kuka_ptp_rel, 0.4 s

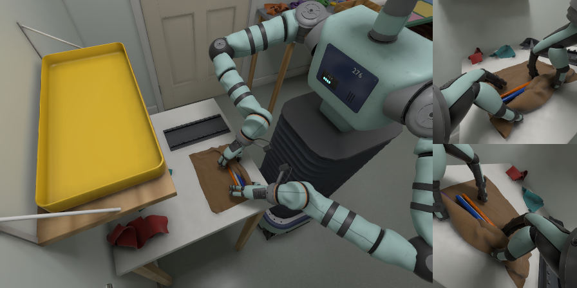R joints 78 33 -91 110 64 -96 134, 435 -19 16, -7 0 -100, 100 0 -7, 39, tips 12 13 105, 18 65 105, 4 65 106. L joints 40 56 -64 116 23 -35 104, 440 79 16, -1 -62 -78, -99 13 -9, 66, tips 13 -1 105, 18 -80 107, 3 -79 105. Torso joints 228. Base. Camera 676 337 709, -26 -53 -80, -91 40 3

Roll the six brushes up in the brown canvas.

R: GRIP(37.4)
R: SET_index({index_x 0.0, index_y -1.0, index_z 0.0})
L: GRIP(42.7)
L: SET_thumb({thumb_x 0.2, thumb_y -5.1, thumb_z 0.1})
L: SET_index({index_x -0.1, index_y 10.4, index_z 0.2})
L: SET_middle({middle_x 0.1, middle_y 7.0, middle_z 0.1})
